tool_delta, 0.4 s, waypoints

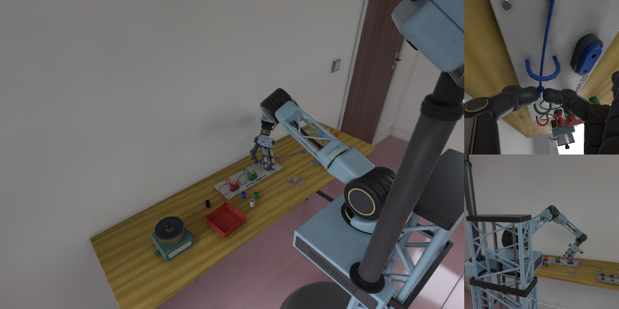R 105 1011 1303, -28 86 -43, 57 -22 -80, 5, tips 0 -16 158, 30 111 168, 0 11 160, -30 110 167. Base. Camera 1051, -3 59 81, 100 5 0

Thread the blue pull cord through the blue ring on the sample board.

R500500500500500500495t500502499i500500500m500497498r500500500 B500500500
